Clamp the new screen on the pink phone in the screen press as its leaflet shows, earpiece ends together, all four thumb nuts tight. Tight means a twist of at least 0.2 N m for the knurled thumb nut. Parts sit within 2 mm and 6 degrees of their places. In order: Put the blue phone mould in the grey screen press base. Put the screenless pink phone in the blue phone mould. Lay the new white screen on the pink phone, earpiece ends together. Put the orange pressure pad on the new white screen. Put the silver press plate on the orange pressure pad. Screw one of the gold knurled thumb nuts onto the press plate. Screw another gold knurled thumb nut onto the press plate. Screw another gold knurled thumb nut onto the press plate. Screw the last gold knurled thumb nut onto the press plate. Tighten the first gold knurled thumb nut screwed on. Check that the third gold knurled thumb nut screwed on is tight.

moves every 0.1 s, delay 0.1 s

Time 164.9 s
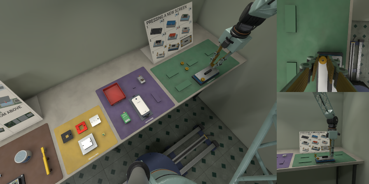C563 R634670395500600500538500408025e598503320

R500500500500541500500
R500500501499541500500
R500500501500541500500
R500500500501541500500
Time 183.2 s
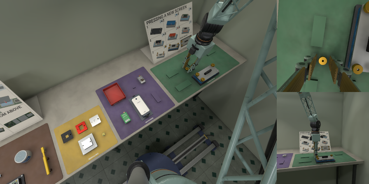C563 R589679394500600500554500416040e572499327

hold
hold
hold
hold
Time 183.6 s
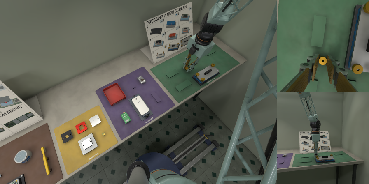C563 R589679394500600500554500416025e572499327

R500499500
R500493500500500500490
R500484500
R500472499
R502464499
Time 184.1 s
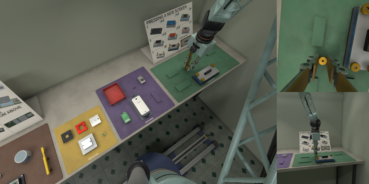C563 R589675394500600500554500416025e572497325

R513462496
R525467494
R537480490
R545492488
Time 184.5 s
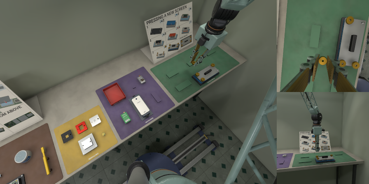C563 R596660392500600501554501416025e573488317

R548500487
R548501486
R548500486
R547501486
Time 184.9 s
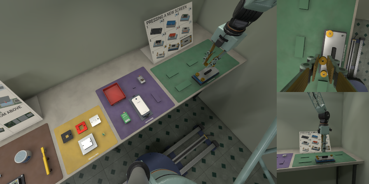C563 R617659386499600500554501416025e586488312

R542506488
R534513490
R520516494
R508515498
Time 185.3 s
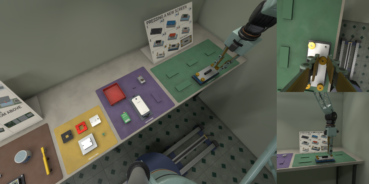C563 R634663381499600500553501415025e597490310

R501510500
hold
hold
hold
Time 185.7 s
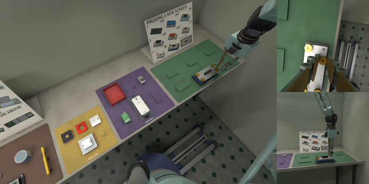C563 R635666381500600500554500416025e599493312

R506500505
R513501509
R515502510
R513502509
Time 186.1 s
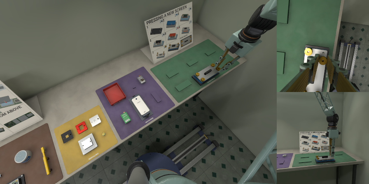C563 R638666383500600499554500416025e600495312

R508503505
R503505502
R500505500
R499505500
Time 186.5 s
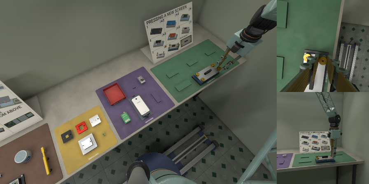C563 R641668385500600500553500416025e602498314

R500506500
R500506500
hold
R500501500
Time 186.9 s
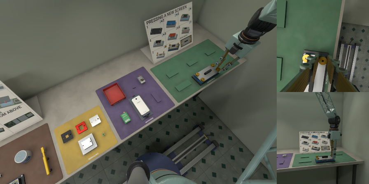C563 R641670385500600500554500416025e602499315

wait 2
R500500500500500500515
hold
R495500498
R487500495
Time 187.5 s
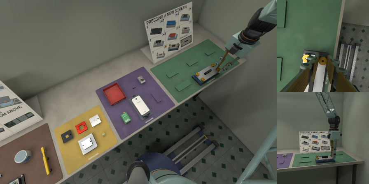C563 R641670385500600500554500416029e602499315

R486499492500500500492
R493499492
R509499500
R527500514
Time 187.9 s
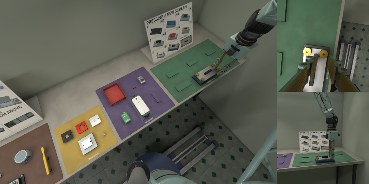C562 R637670382501600500554500416028e600496314

R529500519
R515500514
R493500501
R473500486
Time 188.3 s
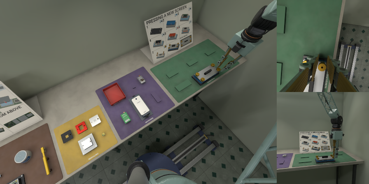C563 R645670388499600499554500416027e605502316

R470500481
R484499486
R507499499
R527499514
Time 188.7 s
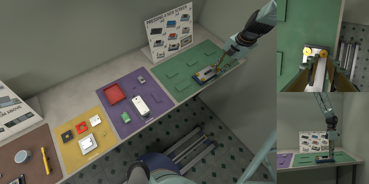C563 R637670382501600500554500416027e600496314

R530501520
R515501514
R492501501
R472500486
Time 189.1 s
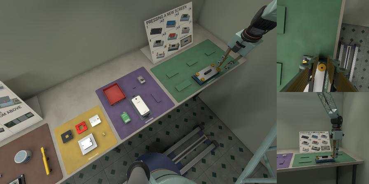C563 R645670388499600499554500416027e605502316

R470500481
R484499486
R507499499
R528499514
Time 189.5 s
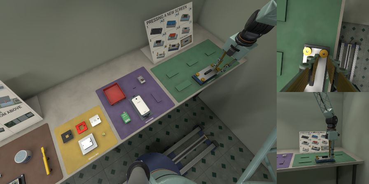C563 R637670382501600500554500416027e600496314

R530500519
R515501514
R493501501
R473500486
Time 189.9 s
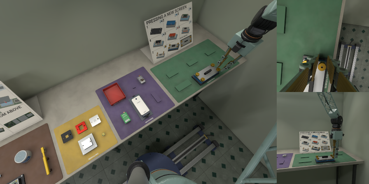C563 R645670388499600499554500416027e605502316

R470500481
R484500486
R507500499
R527500514
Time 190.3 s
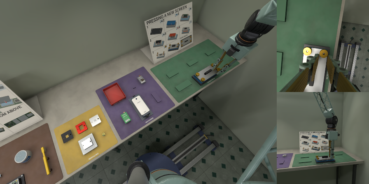C563 R637670382501600500554500416027e600496314

R530500519
R516501514
R493500501
R473500486
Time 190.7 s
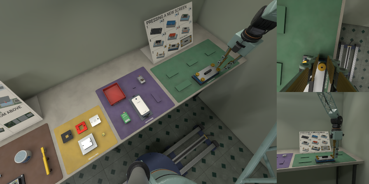C563 R645670388499600499554500416027e605502316

R470500481
R484499486
R507500499
R527500514
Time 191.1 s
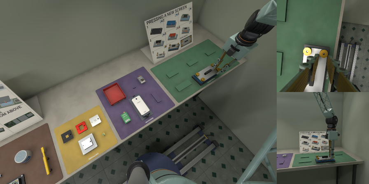C563 R637670382501600501554500416027e600496314

R530501519
R515501513
R493500500
R473500487
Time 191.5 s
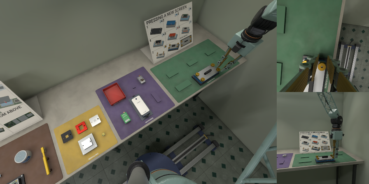C563 R645670388499600499554500416027e605502316

R470500481
R485500486
R507500499
R527499514
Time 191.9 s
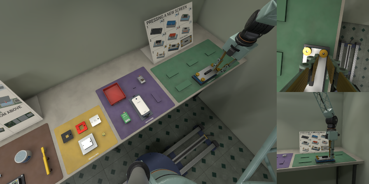C563 R637670382501600501554500416027e600496314

R530500519
R516501514
R493501501
R473500486
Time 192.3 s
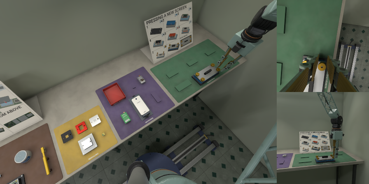C563 R645670388499600499554500416027e605502316

R471499481
R484499486
R507500499
R527500514
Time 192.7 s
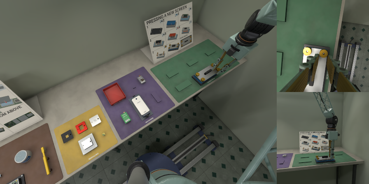C563 R637670382501600500554500416027e600496314

R530500519
R515500513
R497500502
R487500493
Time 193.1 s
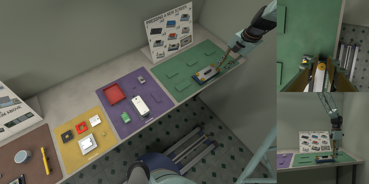C563 R645670388499600499554500416027e605502316

R487500490
R493500494
hold
hold
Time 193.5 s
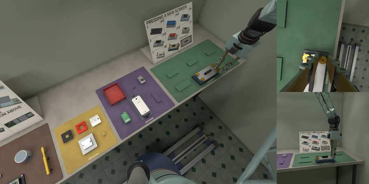C563 R641670385501600500554500416027e602499315

R500500500
R500500500500500500490
hold
hold
hold
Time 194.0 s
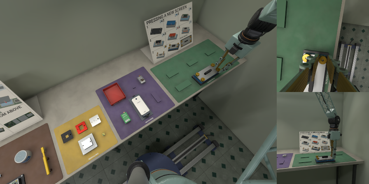C563 R641670385500600500554500416025e602499315

hold
hold
R500500500500509500500
R500500500500524500500
R500500500500535500500
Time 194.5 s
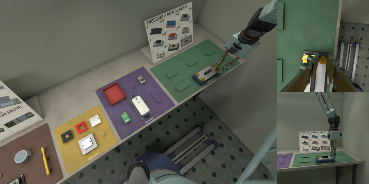C563 R641670385500600500545500411025e602499315

R500500500500538500500
R500500500500539501500
R500500500500539501500
R500500500500539500500
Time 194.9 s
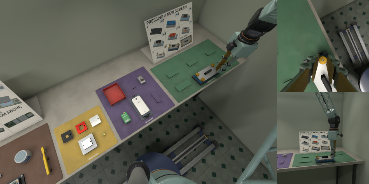C563 R641670385500600500489500401025e603499315

R500500500500539500500
R500500500500539500500
R500500500500538500500
R500500500500539500500
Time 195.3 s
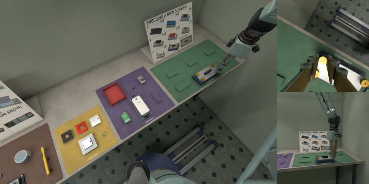C563 R641670385500600500436500423025e603499315

R500500500500539500500
R500500500500539500500
R500500500500538500500
R500500500500539500500
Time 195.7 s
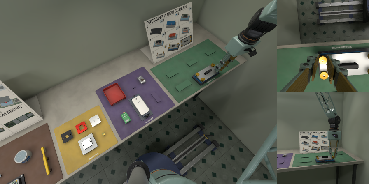C563 R641670385500600500404500472026e603499314

R500500500500539500500
R500500500500530500500
R500500500500514500500
hold
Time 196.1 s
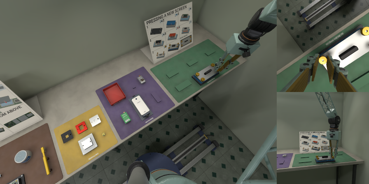C563 R641670385500600500402500519025e603499314

hold
R500500500500501500514
R500500500500501500509
hold
hold
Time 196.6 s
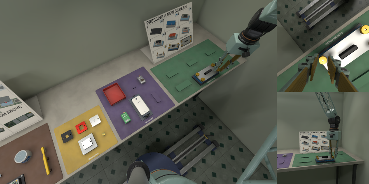C563 R641670385500600500402500521037e603499314

hold
hold
R500498500
R500492500
R499484499500498500500
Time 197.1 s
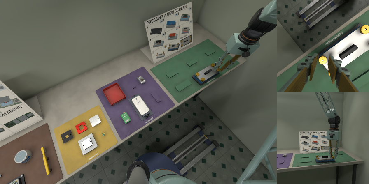C563 R641670385500600500402500521034e603499314

R495480497500490500500
R491481494500480500500
R487489492499473500500
R485496491499469500500
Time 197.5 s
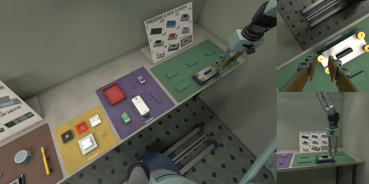C563 R639663384500600501400500506034e600493311

R484500490499468500500
R484500489500467500500
R484500490500467501500
R484500490499468501500
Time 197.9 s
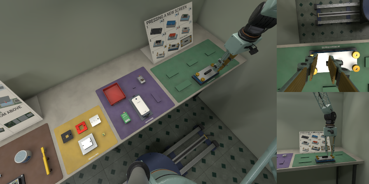C563 R632662379501600501409501459034e596489309

R484500490499468500500
R484500490499468500500
R484500490499468501500
R484500490499467501500
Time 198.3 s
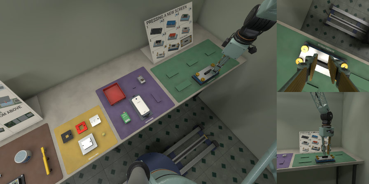C563 R625662375501600501439501420034e592486307

R484500490500467500500
R484500489499468500500
R484500490499468501500
R484500490499468501500
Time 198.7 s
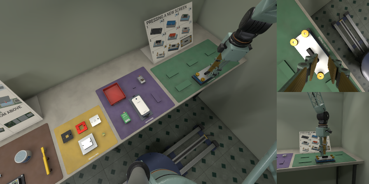C562 R618662371501600501485501401034e588482306

R484499490500468501500
R484501490499468500500
R486508491499472500500
R489516493499477501503
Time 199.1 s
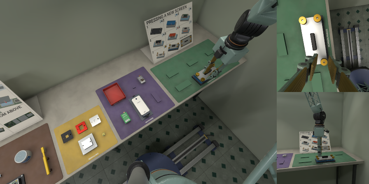C562 R611662366501600501534500406034e585480305

R495520496500486501500
R498518498
R499511500
hold
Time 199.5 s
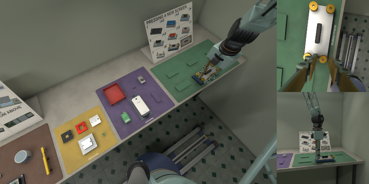C563 R608669364500600500554500416037e585483308

R500500500
hold
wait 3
R501500500500500500480
hold
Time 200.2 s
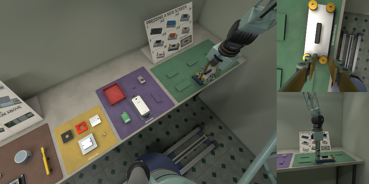C563 R608670364500600501554500416037e585484309

hold
hold
hold
hold
R500500500500503500500
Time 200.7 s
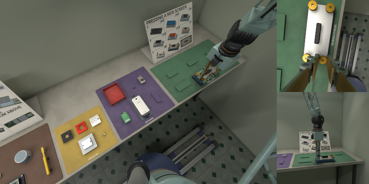C563 R608670364500600500554500416025e586484309

R500500500500515500500
R500500500500529500500
R500500500500536500500
R500500500500537500500
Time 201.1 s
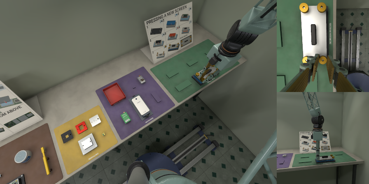C563 R608670364500600500533500406025e585484309

R500500500500537500500
R500500500500537501500
R500500500500536501500
R500500500500536500490
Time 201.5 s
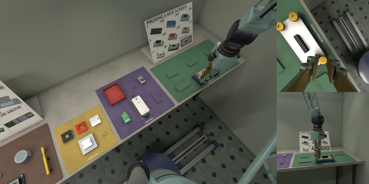C563 R608670364500600500478500402025e585484309

R500500500500537500500
R500500500500537500500
R500500500500537500500
R500500500500537500500
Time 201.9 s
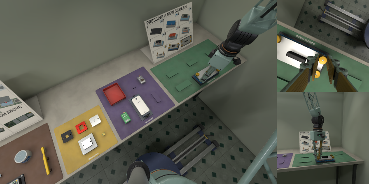C563 R608670364500600500430500428025e586484309

R500500500500537500500
R500500500500534500500
R500500500500521500500
R500500500500508500500
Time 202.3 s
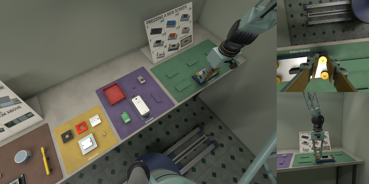C563 R608670364500600500403500475025e586484309

hold
hold
R500500500500500500515
R500500500500500500509
